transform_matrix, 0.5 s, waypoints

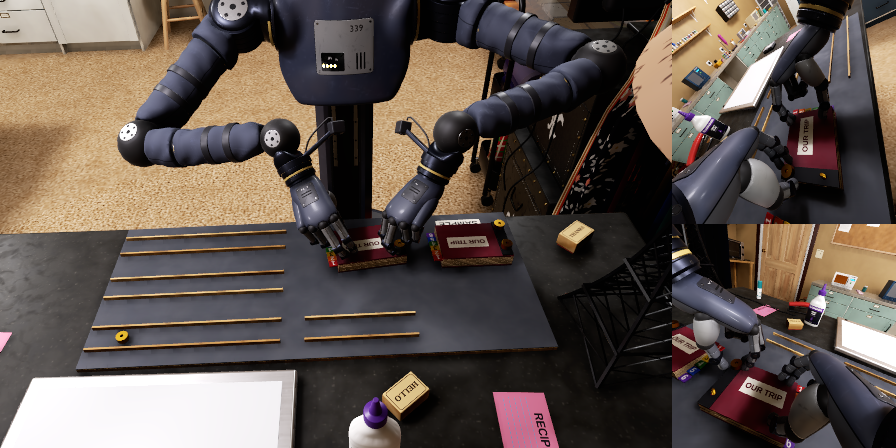R 483 -15 813, 2 44 -90, 99 13 9, 46, tips 15 16 124, 24 78 125, 6 78 125, -10 40 66, -21 39 59. L 494 86 814, 0 1 -100, -64 77 1, 21, tips 17 -29 124, 24 -65 126, 6 -65 125, -10 -40 57, -22 -41 51. Base. Camera 1180 -25 1491, -74 -1 -68, 2 100 -4
right matrix: -0.154 0.988 0.023 0.483 0.890 0.129 0.437 -0.015 0.428 0.088 -0.899 0.813; gripper: 0.046; thumb: 0.015 0.016 0.124; index: 0.024 0.078 0.125; middle: 0.006 0.078 0.125; ring: -0.010 0.040 0.066; little: -0.021 0.039 0.059
left matrix: -0.766 -0.642 -0.003 0.494 -0.642 0.766 0.005 0.086 -0.001 0.006 -1.000 0.814; gripper: 0.021; thumb: 0.017 -0.029 0.124; index: 0.024 -0.065 0.126; middle: 0.006 -0.065 0.125; ring: -0.010 -0.040 0.057; little: -0.022 -0.041 0.051
base: 0.000 0.000 0.000

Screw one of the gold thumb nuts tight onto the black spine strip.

right matrix: -0.153 0.988 0.030 0.483 0.894 0.126 0.430 -0.016 0.421 0.092 -0.902 0.802; gripper: 0.051; thumb: 0.007 0.012 0.124
left matrix: -0.599 -0.800 0.004 0.497 -0.800 0.599 -0.001 0.086 -0.002 -0.004 -1.000 0.813; gripper: 0.022; thumb: 0.016 -0.028 0.124; index: 0.024 -0.066 0.126; middle: 0.006 -0.066 0.125; ring: -0.010 -0.041 0.062; little: -0.022 -0.039 0.058
